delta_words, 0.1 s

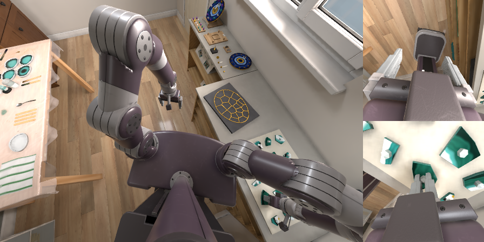R 485 795 -162, -1 100 1, 96 1 -29, 12. L -59 624 346, 0 100 0, 99 0 -17, 94. Base. Camera 1589, 0 93 36, 100 0 0

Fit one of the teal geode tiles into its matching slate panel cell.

R up 2 tipaway 0 close 12 L right 0 tipaway 0 B500500500
